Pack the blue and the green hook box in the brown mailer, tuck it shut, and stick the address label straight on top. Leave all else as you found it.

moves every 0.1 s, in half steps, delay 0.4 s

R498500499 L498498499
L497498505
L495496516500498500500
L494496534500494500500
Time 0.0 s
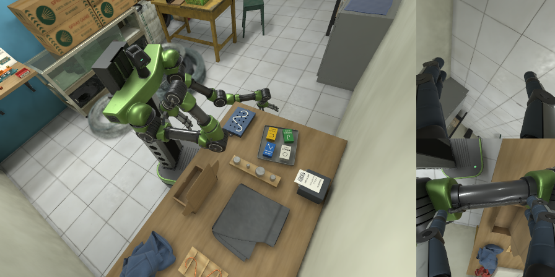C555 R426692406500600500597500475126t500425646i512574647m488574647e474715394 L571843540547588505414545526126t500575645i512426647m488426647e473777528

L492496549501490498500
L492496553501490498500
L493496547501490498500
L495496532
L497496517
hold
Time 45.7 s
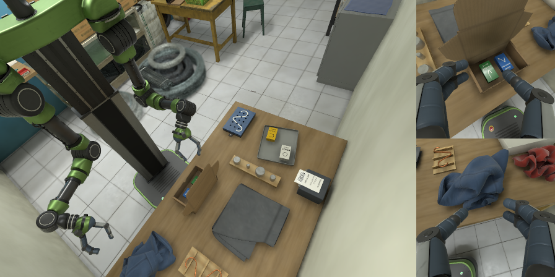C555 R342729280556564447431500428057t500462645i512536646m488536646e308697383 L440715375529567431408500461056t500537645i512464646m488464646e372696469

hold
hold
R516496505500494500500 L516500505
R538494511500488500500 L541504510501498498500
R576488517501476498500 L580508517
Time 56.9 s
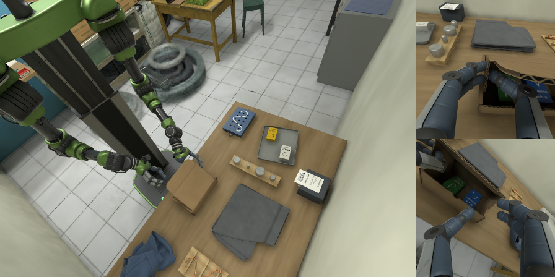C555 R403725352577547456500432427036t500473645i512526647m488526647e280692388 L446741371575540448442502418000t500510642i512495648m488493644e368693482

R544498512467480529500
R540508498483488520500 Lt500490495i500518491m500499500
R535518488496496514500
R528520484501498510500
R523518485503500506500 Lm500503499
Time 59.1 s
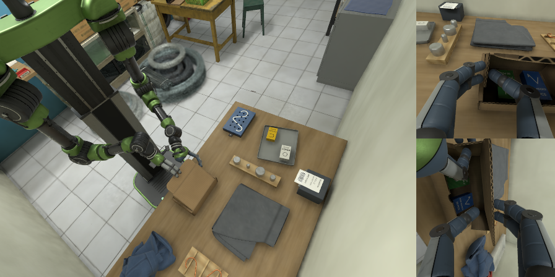C555 R421725356570554454545416470018t500482645i512518647m488518647e305697380 L444741372575541447442502419010t500516643i512489647m488487644e367692485

Rt500505500 L521482575511480525500t500510499i500483499
Rt500505500 L548482572516468532500
Rt500505500 L568482558518460536500
R498500499499500497500t500502499i500497499m500497499 L584480526521462543500m500499500
R498500499498500496500t500507496i500492497m500491497 L595480493522468545500
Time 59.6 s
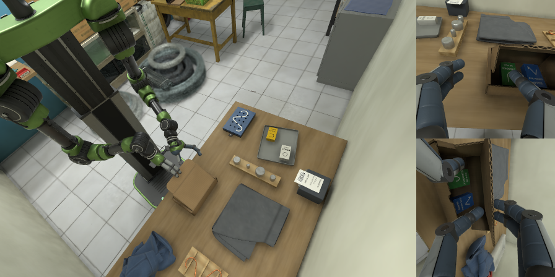C555 R421725356570554454545416470012t500490645i512519647m488519647e305697380 L440737383573549453446500416082t500552646i512453647m488452647e360689492

R499498497493500491500t500513492i500486495m500486495 L598480456524480549500
R498498496489502487500t500516490i500484494m500483493 L593482425529490549500
R496496495488502481500m500487495 L572484401538490546500
R496496495487502479500t500512493i500488496m500487495 L548484387549488538500
R495496497487502479500 L521488378563480530500
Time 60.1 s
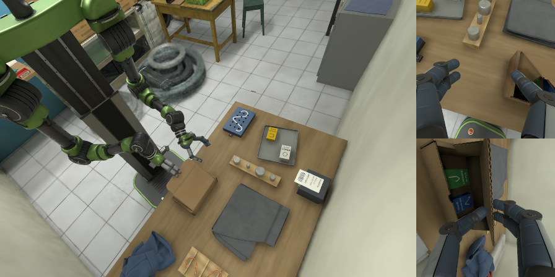C555 R421725356571552453544415471000t500498642i512515645m488514645e304697380 L457734388563574477466500406084t500551645i512450647m488450647e366694477

R495496497486502480500 L504488375570476523500
R493496496488502481500 L495490379570474518500
R496496495488502481500 L491490386568476515500
R498498496490502482500 L486496397559478514500
R498498499487500483500 L480506412549482511500
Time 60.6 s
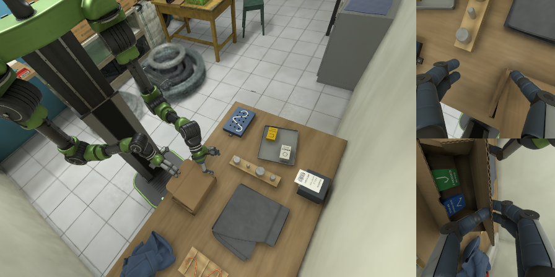C555 R421724355576538448532408479000t500499641i512513645m488513645e298696380 L467733366541590513473526407084t500551645i512450647m488450647e396694443

R500496500487500483500 L472520425537486508500
R500496500485500482500t500511495i500487495m500485494 L460536442523492504500
R500498500486500480500 L451548457512496503500
R501498503487500479500 L449554472
R501498503485500477500 L455550483
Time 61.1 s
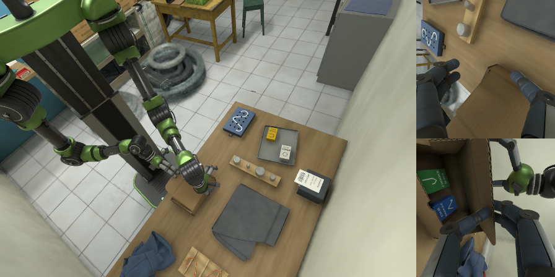C555 R421724354580524445520403487000t500499641i512513645m488514646e293695379 L464734346529579554483560422084t500551645i512450647m488450647e411673406

R502500501484500476500 L465538493
R500502500482500475500 L473526503
R500506500481500473500 L483514506
R499508502480500472500 L489508507
R498510503481500470500t500510495i500485493m500484492 L494502506
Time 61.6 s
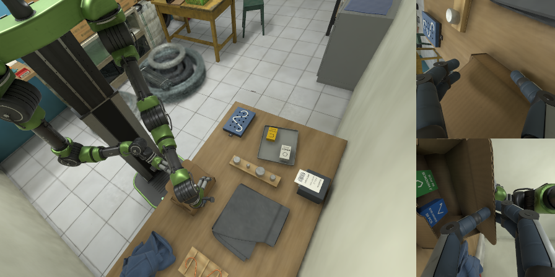C555 R421723353582507443505400496000t500499642i512514646m488514646e290695379 L455743340527576560483565425084t500551645i512450647m488450647e410663395

R498514503481500473500
R500518504482500475500 L498498503
R501524503486498480500 L498498503
R501526503489498484500
R502528501493498489500
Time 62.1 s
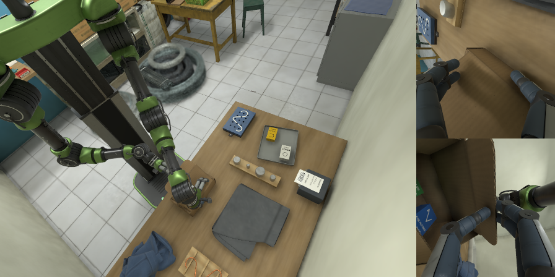C555 R421724353581484443487401509000t500499641i512515647m488515647e290695378 L453745340527576559483564425084t500551645i512450647m488450647e409665396

R504530500495500492500
R506534497t500508497i500483492m500482492
R509534493500500500500
R510534492502500504500t500505498m500481492 Lt500499501
R512530491504500505500 L495502504501502503500t500498501
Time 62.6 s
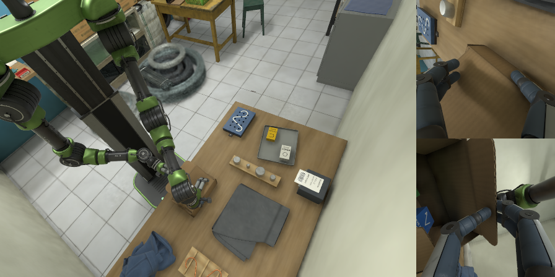C555 R421729353579471446476404517000t500501641i512516646m488515646e294695378 L453745340527576559484564425085t500552645i512450647m488450647e409665397

R512526491503500506500 Lt500497501
R510520492503500506500t500508496i500485494m500483493
R508514495t500510494m500484493 Lt500497500
hold
Lt500497500
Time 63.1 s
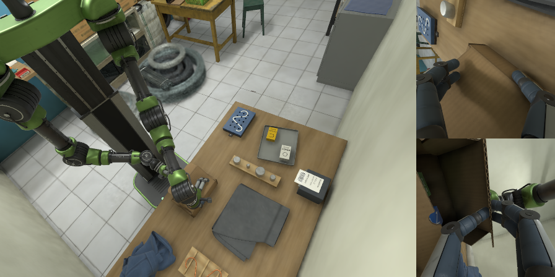C555 R422735353579472446477404516000t500498643i512514645m488514645e297696379 L453745340527576559484564424086t500553646i512450647m488450647e409665397

Rt500512493i500487495m500486494
hold
R501500498502502501500
Lt500497500
hold
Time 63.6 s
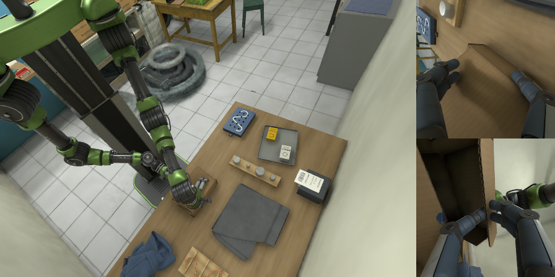C555 R423737352580474446478404515000t500497643i512513645m488513645e298696379 L453745340527577558484563424085t500552645i512450647m488450647e409665397

Rt500511494i500489496m500487495 Lt500496501
R500502500502500504500t500505497i500495498m500494498
R500504500504500505500t500499500i500501500m500501500
R497506501507500509500t500498500i500502500m500502500
R497508501509500512500t500497500i500502500m500502500 Lt500496500
R497506501513502521500i500501500
R498506499518502529500
R498506499524502538500
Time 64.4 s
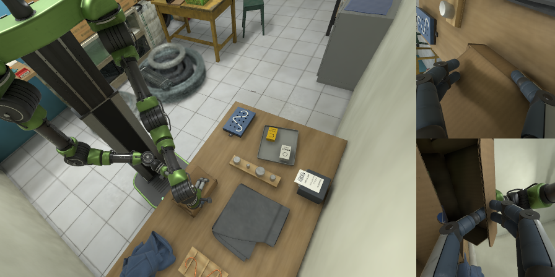C555 R423737352580475445480403514002t500496643i512515645m488515645e298696379 L453745340527577558484563424085t500552646i512450647m488450647e409665397

R501508498530500543500
R503506499534500548500i500497499m500497499 Lt500497500
R505508499536498549500
R506506501534498545500i500494499m500494499
R506506501529498538500t500501500i500499500m500498500 L498500503
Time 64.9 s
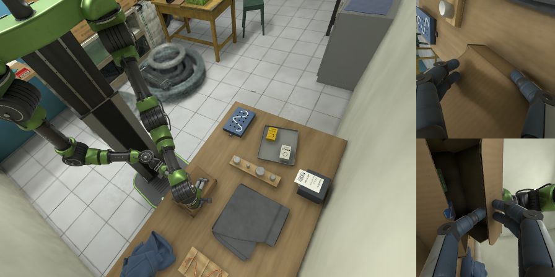C555 R423739352582495442496400503009t500493643i512519646m488519646e295696379 L453745340527577558484563424084t500551646i512450647m488450647e409665397

R502504504520498526500t500502499i500499500m500498499 Lt500497500
Rt500491502i500498502m500495501
Ri500497501m500494501 Lt500498500
R501500503502500504500m500494501
R501500503i500497500
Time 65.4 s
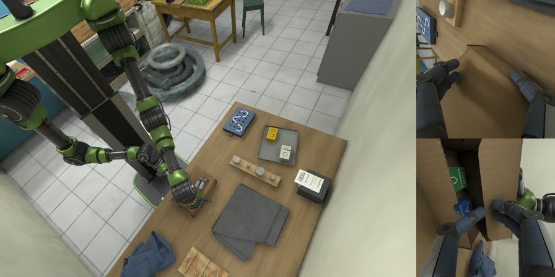C555 R423741351578531445525405482010t500492644i512518645m488520646e299696380 L453745340527576559483564425084t500551646i512450647m488450647e409665397

Ri500497500 Lt500498500
hold
R501500503501498503500t500494500i500504501m500506501 Lt500501500i500498500m500498500
R500500504503498506500t500486500i500515500m500517500 L495498504499500502500
R498502503507496511500t500484500i500521500m500520500 L494500506495498501500t500502500i500498500
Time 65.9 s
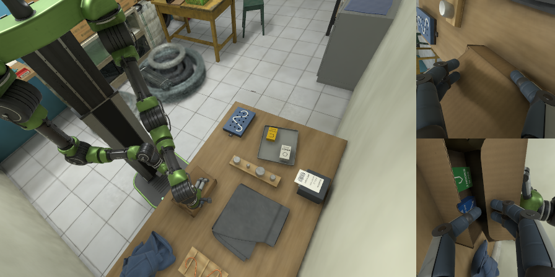C555 R423741352577536446529407480014t500484646i512516646m488514647e300696380 L453745340527576559483564425084t500551645i512450647m488450647e409665397

R495504504512494519500i500520499m500521499 L492502505489494503500
R494506506515490523500i500515499m500516499 L491504507486492504500t500502500
R491508507516490524500i500511500m500512499 L490506508484490504500
R489512510516490521500i500507500 L491506511484488504500
R489514510511492516500m500505500 L491508511483486502500
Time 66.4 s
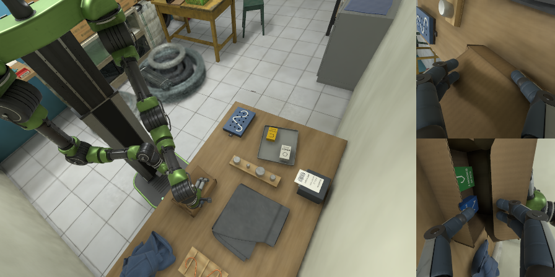C555 R423742352575541448534409477044t500469646i512531646m488530646e300696380 L452745340526578557484562423088t500552645i512448647m488447646e408667398

R489516510509492512500i500502501m500502501 L493508512483486502500m500504501
R489518510507494509500i500501501m500500501 L491510511483486502500
R489520510i500499502m500499502 L493510512482486503500m500506501
R491522511502496504500i500499501m500499502 L494510510482488503500
R491522511i500499501m500499502 L492510509482488503500m500507501
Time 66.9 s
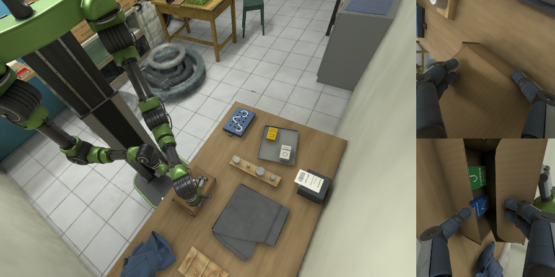C555 R420745353572555457547416472054t500467646i512538646m488538645e302696380 L451746340521584550488553416090t500554645i512448647m488444646e407673405

R491518511i500499501m500500501 L492512509481490501500m500508501
R490516513m500500501 L492512509481490501500
R488510512i500500501 L492514509479492499500m500509502
R487506513 L492512509479490497500m500510502
R481500517i500501500m500503500 L494514510479490497500
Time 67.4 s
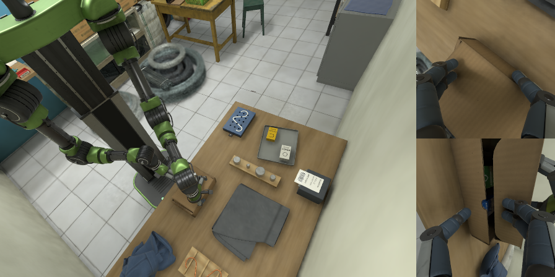C555 R418750355571557459550418472049t500467646i512534647m488533647e301696381 L451747341516589542494544410090t500554645i512448647m488444646e406678411

R474496520502498501500 L495512509479490497500m500510501
R468488523502496501500i500499499m500500499 L498512508478490498500m500510501
R468480523501494503500m500499499 L499512506476490502500
R466474522502492504500 L500512504474490505500
R471472518502490504500m500499500 L500512504474492508500m500509500
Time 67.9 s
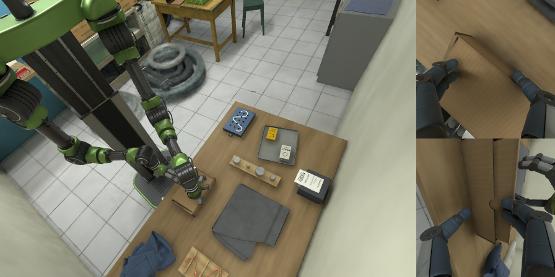C555 R415751357571557459550418472049t500467646i512533647m488534647e298696381 L450749342515594531500532405090t500554645i512448647m488446647e403683419

R476476514502492504500 L501510503480494507500
R483482509501494503500 L500510504485496505500
R491490507501496503500 L498512503491498504500
hold
hold
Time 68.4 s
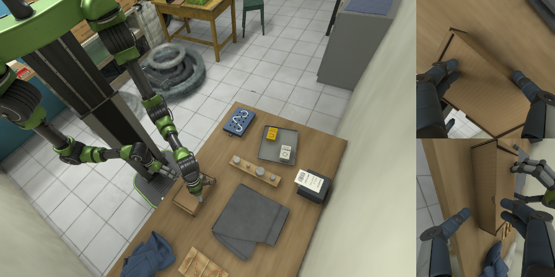C555 R408746361572560464553420473048t500467646i512532647m488532646e292695381 L450750343510598517504517402089t500554645i512448647m488447646e402687426

hold
Lm500511502
hold
hold
R502500501 Lm500512502
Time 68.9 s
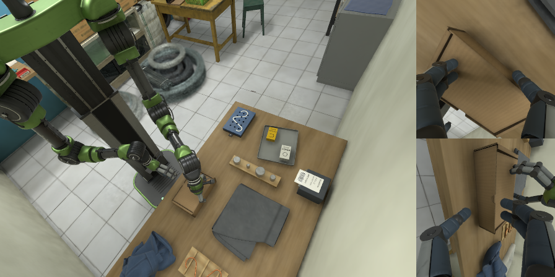C555 R407745362572561465555420474048t500467646i512532647m488532647e291695381 L450750343508598516504515401090t500554645i512448647m488446646e402687426

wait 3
R497492501t500505500i500495500m500495500 L498502503t500494500i500506500m500512501
R497484501 L501490503t500488500i500512500m500515501
R496470502t500505500i500495500m500495500 L507470504495502497500t500488500i500512500m500514500
R496458507500496500500t500505500i500495500m500495500 L521450508497506494500t500488500i500512500m500512500
R495456516500488504500t500505500i500495500m500495500 L543440525504520486500t500488500i500512500m500512500
R494460526499476509500t500505500i500495500m500495500 L566442546510532478500t500488500i500512500m500512500
R496474539499460513500t500505500i500495500m500495500 L589456569517546471500t500488500i500512500m500512500
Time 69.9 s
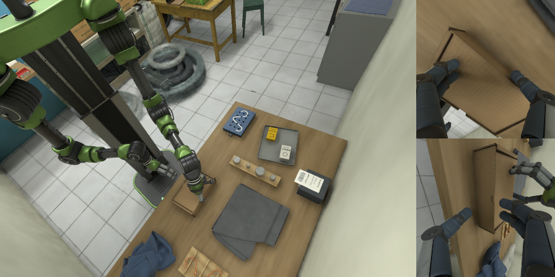C555 R407744362572561465555420474041t500471646i512528647m488529647e291695381 L450749343508599515504515401076t500547645i512455647m488453647e402688427

R499484548502446517500t500505500i500495500m500495500 L605468585520554466500t500497500i500502500m500502500
R501492554502436520500t500505500i500495500m500495500 L612480598523560465500t500490498i500507499m500507499
R500494556501432522500t500505500i500495500m500495500 L609484606526564464500t500499500i500501500m500501500
R500496556502434520500t500505500i500495500m500495500 L606486611527564465500t500491498i500507499m500507499
R497498552503438518500t500505500i500495500m500495500 L603488614527564465500t500501501i500501501m500502501
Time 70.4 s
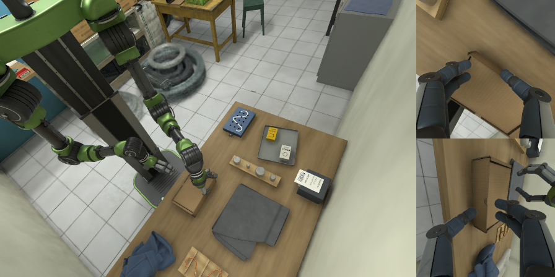C555 R407737366573564476562423483027t500478646i512522647m488522647e291695381 L462739350524596517488520403042t500530646i512471647m488470647e404688430

R498498543503448515500t500505500i500495500m500495500 L600488617525560466500t500495499i500504499m500504499
R496498530503462511500t500505500i500495500m500495500 L601492620523560465500t500503501i500499500m500500501
R499498518500478507500t500505500i500495500m500495500 L602492618520558466500
R498500508501490503500t500505500i500495500m500495500 L604496619520556466500
R498500503t500505500i500495500m500495500 L605498617521554468500
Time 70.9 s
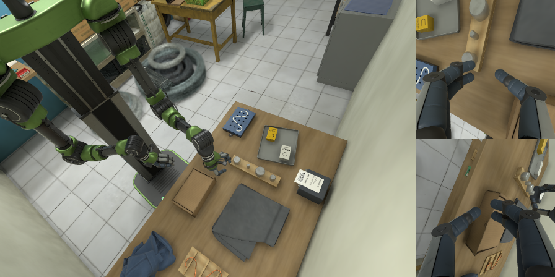C555 R407736378566574510573433513013t500485646i512515647m488515647e298696381 L486736372554583515455543422032t500524645i512475646m488475646e404691440

Rt500505500i500495500m500495500 L605498617523554469500
Rt500501500i500499500m500499500 L603500616525554469500
Rt500507497i500495498m500495498 L601498620529554471500
Rt500513493i500489495m500490495 L597494622532554470500
Rt500520489i500484492m500484492 L593490626535554472500
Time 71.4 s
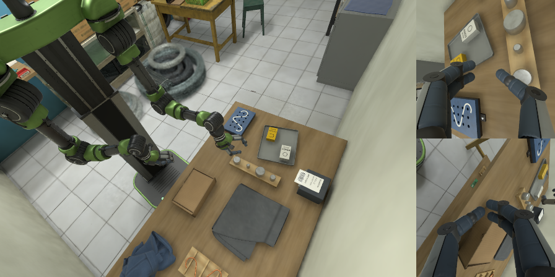C555 R406736381561577519573436523000t500492646i512508647m488508647e300696380 L508734396574567500442565450034t500526645i512475646m488475647e403693450

Rt500516491i500487494m500487494 L584486626537554473500
Rt500508496i500493497m500493497 L575484621536550475500
Rt500501500i500498500m500498500 L557484601530542481500
Rt500498501i500501501m500501501 L540488574523530485500
L521490543514518492500
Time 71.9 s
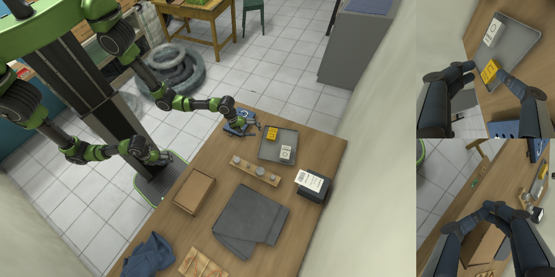C555 R407736381561577519573436522000t500499643i512503645m488503645e300696380 L529734420583552481445583488034t500526645i512475646m488475647e410692455

hold
Ri500499499
L497498501
hold
hold
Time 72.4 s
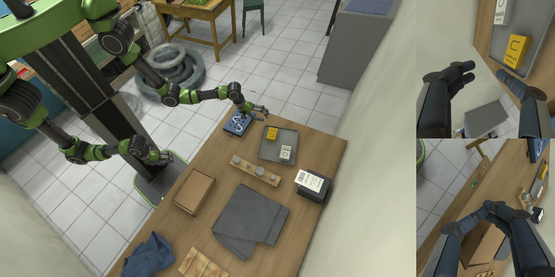C555 R407736381561577519573436522000t500496644i512505647m488505646e300696380 L539731437583547469456588516034t500526645i512475646m488475647e415690459

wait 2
L497496498
R496498500 L496496495
hold
L497498498
Rt500501500m500499500
hold
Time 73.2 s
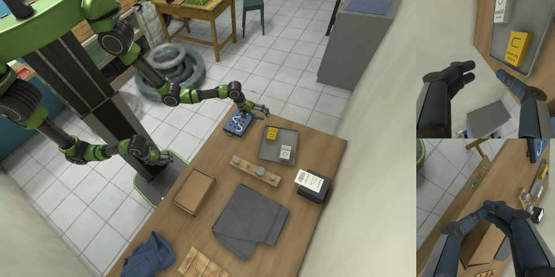C555 R407736381561577519573436522000t500496644i512505646m488505646e300696380 L539731437583547469456588516034t500526645i512475646m488475647e415690459

R498500499m500499499
B503498497
B512493488
B526484475
B538476463
Rm500498500 B546471455
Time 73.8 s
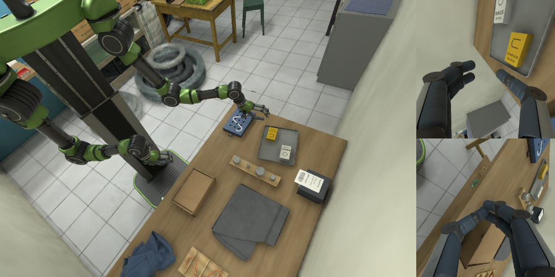C555 R406736381561577519573436522000t500496645i512505646m488505646e300696380 L539731436582547469456588516034t500526645i512475646m488475647e415691458

Ri500498500 B549469451
B549469452
B544472457
B535478465
B522485477
